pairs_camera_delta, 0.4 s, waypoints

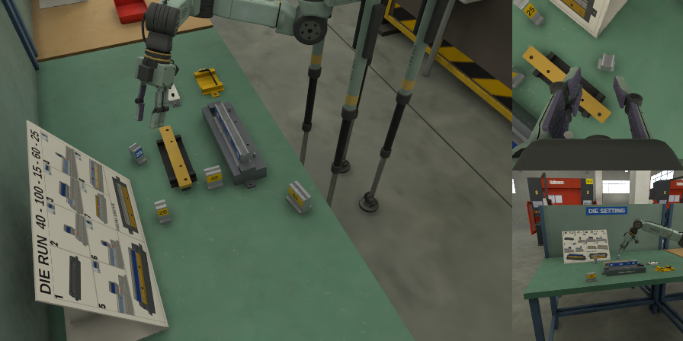R -280 -138 1056, -24 91 35, -88 -36 32, 46. Base. Camera 824, 0 -66 -75

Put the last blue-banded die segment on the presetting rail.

position x=-31 y=+28 z=+3 rotation rx=+0.4 ry=+5.6 rz=+6.6 | base forward=+0 left=+0 turn_left=+0.0
